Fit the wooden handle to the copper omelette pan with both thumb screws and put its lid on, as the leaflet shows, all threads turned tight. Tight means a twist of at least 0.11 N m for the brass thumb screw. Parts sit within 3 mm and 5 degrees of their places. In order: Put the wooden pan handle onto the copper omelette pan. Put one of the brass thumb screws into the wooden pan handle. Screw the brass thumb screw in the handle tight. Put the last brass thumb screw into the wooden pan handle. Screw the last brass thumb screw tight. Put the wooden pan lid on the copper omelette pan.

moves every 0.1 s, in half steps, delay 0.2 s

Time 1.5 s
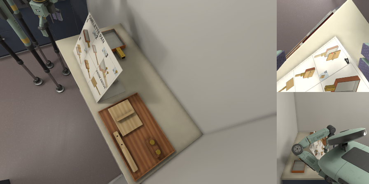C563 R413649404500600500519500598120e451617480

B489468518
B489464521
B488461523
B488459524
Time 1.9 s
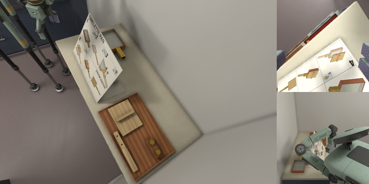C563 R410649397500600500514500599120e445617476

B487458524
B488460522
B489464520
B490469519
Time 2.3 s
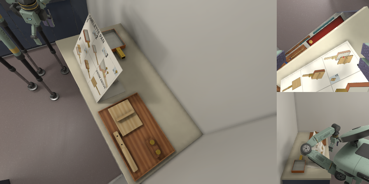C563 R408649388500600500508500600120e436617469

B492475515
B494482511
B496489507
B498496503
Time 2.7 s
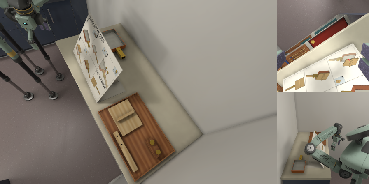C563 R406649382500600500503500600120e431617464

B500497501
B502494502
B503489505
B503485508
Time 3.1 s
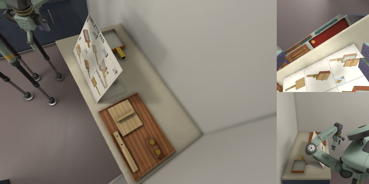C563 R406649381500600500502500600120e431617463

B504481509
B505477511
B506473513
B507470514
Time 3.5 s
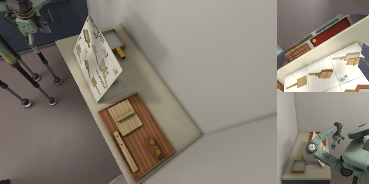C563 R409649376500600500500500600120e432617459

B507467515
B508464517
B509462518
B510460520
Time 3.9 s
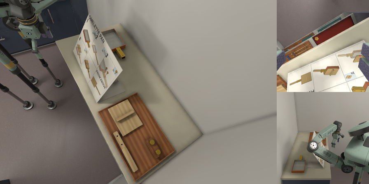C563 R415649368500600500495500600120e433617451

B510458521
B510457521
B510455521
B511454522
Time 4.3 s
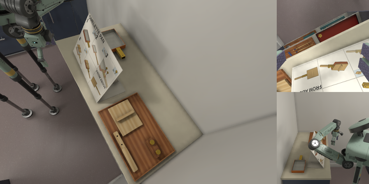C563 R424649356500600500489500599120e436617442

B511453523
B511454523
B511454522
B510455522
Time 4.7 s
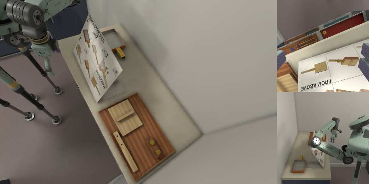C563 R433649345500600500482500598120e440617432

B510454522
B510456521
B510457520
B510459520
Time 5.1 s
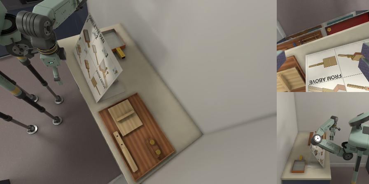C563 R441649336500600500477500597120e444617422

B509462518
B508465517
B507468516
B506471514
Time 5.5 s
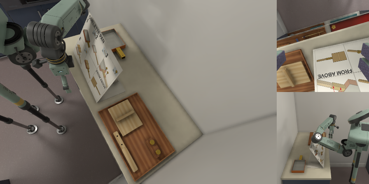C563 R450649328500600500472500596120e449617414

B506474513
B505478511
B504481509
B503485507
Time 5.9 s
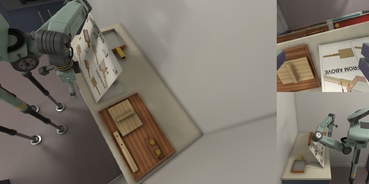C563 R457649323500600500468500595120e452617408

B503489505
B502493503
hold
hold
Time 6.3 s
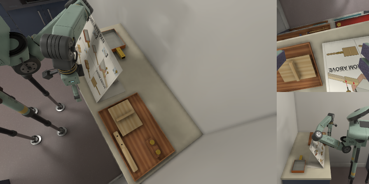C563 R460649320500600500467500594120e453617406

hold
hold
hold
hold
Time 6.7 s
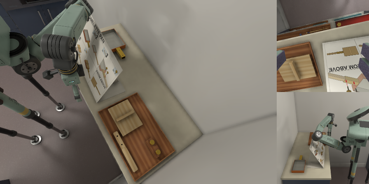C563 R460649320500600500467500594120e453617406

hold
R511506489500490500460
R525512476500476500460
R541520458500456500460
R554526443500438500460e527490453
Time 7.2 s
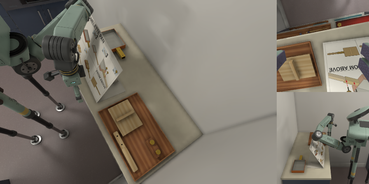C563 R462650318500600500459500591115e454615404

R563530432500426500460e547510438
R568534429498426498460e553522433
R570534429498424498460e551526433
R570536427500424498460e544518428
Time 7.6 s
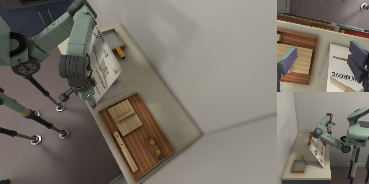C563 R474656305499600500422499562080e461615392

R572536425500424498500e540520426
R570534427498426498500e536522425
R570536425498424498500e528516424
R570536427498426498500e520508424
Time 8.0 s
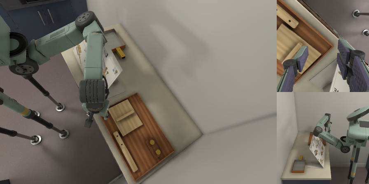C563 R491664289499600500400499507040e470620377

R572536427500424498500
R572536425498426498500
R570536427498446498500
R568534429498466498500
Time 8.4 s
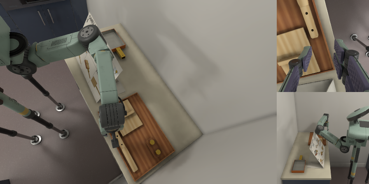C563 R504671275499600501408499461040e474622360

R566538430500482498500
R561542436
R550548447498500498500
R534550465
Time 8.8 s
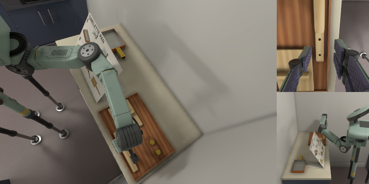C563 R519680260499600501416499446040e476628340

R518542482
R507530491
R502514498
hold
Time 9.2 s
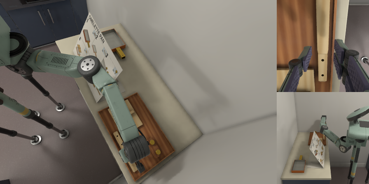C563 R522687257499600500415500447040e476634334

hold
hold
hold
Re494480497
Re486462495
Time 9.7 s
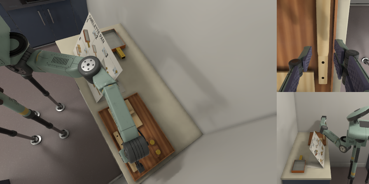C563 R522687257500600500415500447040e476634334

Re483454490
Re481456488
Re479456486
Re478460484
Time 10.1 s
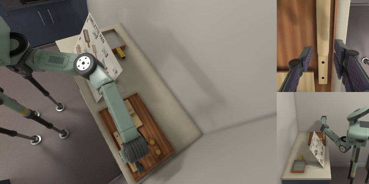C563 R522687257500600500415500447040e473626333

Re478462482
Re476464479
Re476466477
hold
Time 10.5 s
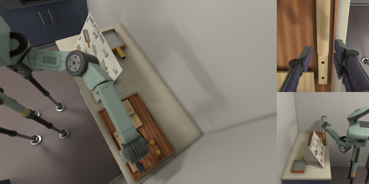C563 R522687257500600500415500447040e468618329

hold
Re494494495
hold
hold
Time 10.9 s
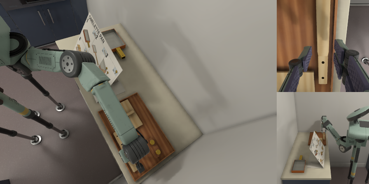C563 R522687257500600500415500447040e466615327

R496518502e509510509
R495536506e516518518
R495550506e520526520
R500550504e520528516
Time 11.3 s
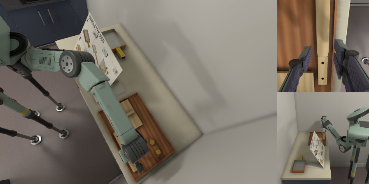C563 R521691257500600500415500447040e467616328

R498542502e517526512
R500530500e513520507
R500514500e506510505
Re502504502
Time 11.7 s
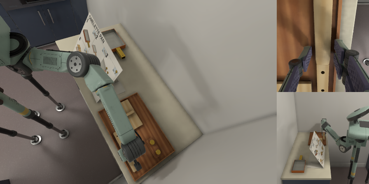C563 R521699258500600500415500447040e471622331

hold
R502500500500500500460
hold
R500500500
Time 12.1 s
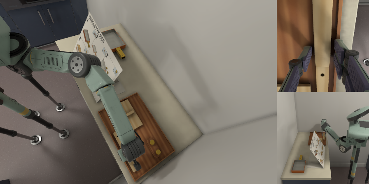C563 R521700258500600500415500447040e471622331

hold
hold
hold
hold
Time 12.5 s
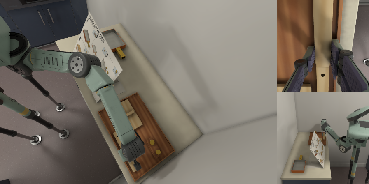C563 R521700258500600500415500447027e471622331

hold
hold
hold
R500482500e502500504
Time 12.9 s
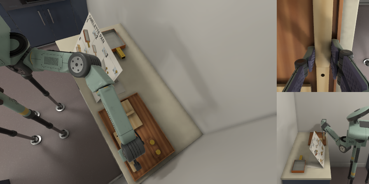C563 R521700258500600500415500447026e471622331

R500460502e505500511
R505436513e506496521
R511428527e507498531
R526446557e515508552
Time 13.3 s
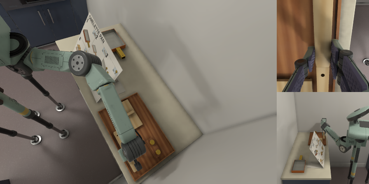C563 R521693258500600500415500447026e472622334

R537470584e523522573
R546490603e523526585
R547498607
R547502607
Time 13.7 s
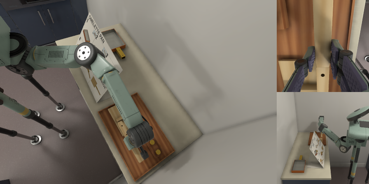C563 R528685274500600499415500447026e475625347

R545502605
R541502607
R535500608
R527500609e494512574
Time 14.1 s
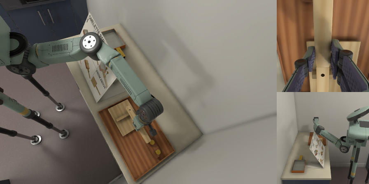C563 R538685299500600500415500447026e475625362

R521498609e492516576
R515502604
R511500608
R505500605
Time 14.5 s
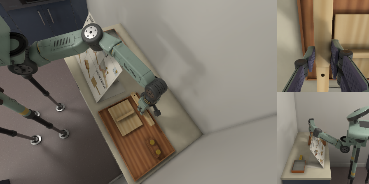C563 R542685318500600500415500447026e473627377

R501500603
R498502600
R496500600
R492500600
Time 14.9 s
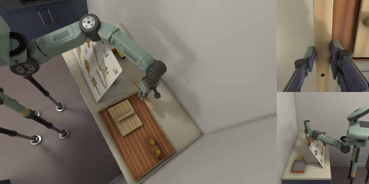C563 R542685340500600500415500447026e468627391

R490500599
R488500595
R486500595
R484500595
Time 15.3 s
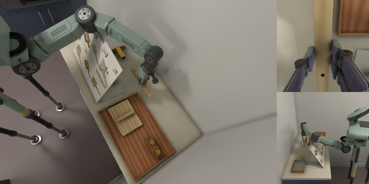C563 R540685363500600499415500447026e461627403

R484500593
R486500581
R487500569
R491500549
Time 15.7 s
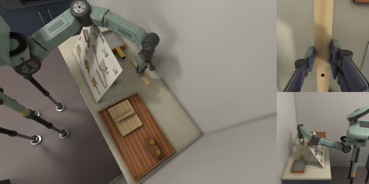C563 R537686379500600499415500447026e453627413

R495500532
hold
R499500506
hold
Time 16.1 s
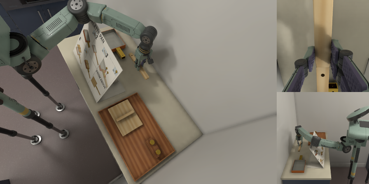C563 R536686386500600500415500447026e450627416

R500500500
Re498490496
Re495470487
Re494452479
Re493446473
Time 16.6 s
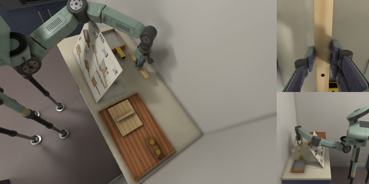C563 R536686386500600500415500447026e450625415

Re493448471
Re495450467
Re497458470
hold
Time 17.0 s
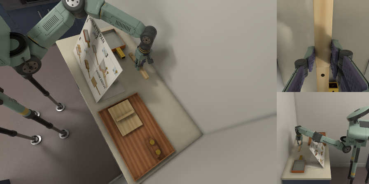C563 R536686386500600500415500447026e449614409

hold
hold
R498518500e501514510
R494536497e502530522
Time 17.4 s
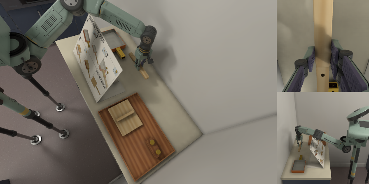C563 R536686386500600500415500447026e449611406

R487554493e500542534
R479556488e496548540
R473546485e492542537
R471530485e489532531
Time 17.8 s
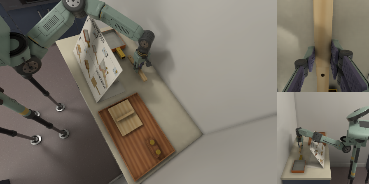C563 R533695385500600500415500447026e449619413

R477514492e487522525
R484506500e488518519
R489502509e490518517
R491500511e490516515
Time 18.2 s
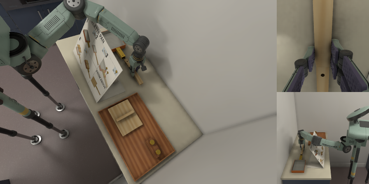C563 R529699383500600500415500447026e446624418

R493498511e490514515
R493500511e493514513
R493500511500498500500e491508511
R493500513
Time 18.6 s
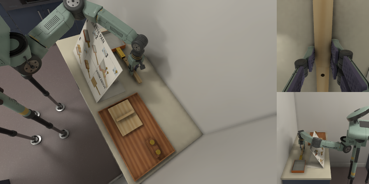C563 R527699386500600500415500447026e444627421

R493500511
R493500511
R491500513
R491498513
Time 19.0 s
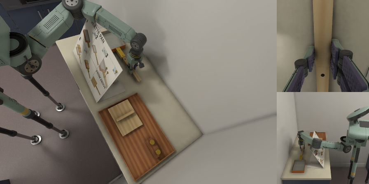C563 R525699388500600500416500446026e442628423

R495498510
hold
R500500500
hold
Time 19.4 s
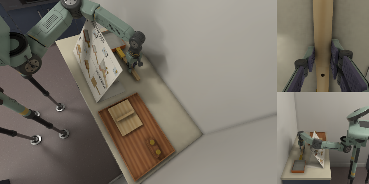C563 R524699390500600499416500446026e441627424

R498500502
R493500511
R486500523
R481500532e476512522
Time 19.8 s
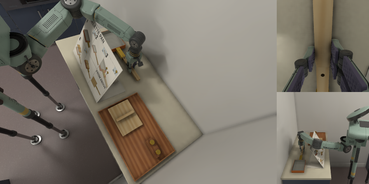C563 R524699390500600500416500446026e440627424

R476498536e473526527
R476500538e473522525
R476500536
R479500532
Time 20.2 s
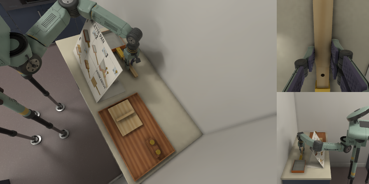C563 R519699398500600500416500446026e434631429

R481500530
R486500523
R491500513
R493500509
